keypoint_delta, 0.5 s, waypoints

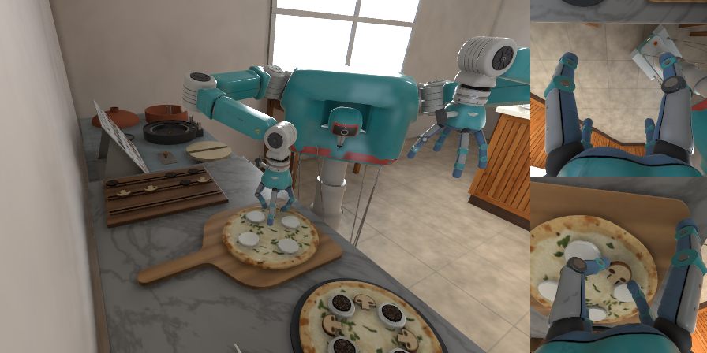R 55 462 711, 0 100 0, 99 0 -15, 38, tips 0 -25 123, 88 0 115, 0 27 123, -87 0 116. L 422 237 597, 0 100 0, -97 0 23, 126, tips 0 73 123, 73 0 123, 0 -73 123, -73 0 123. Base. Camera 1375, 3 46 89, 100 -6 0

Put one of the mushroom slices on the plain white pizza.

R502517500505501499496501503t500500500i501500500m500500500r499500500 L500500500 B500500500
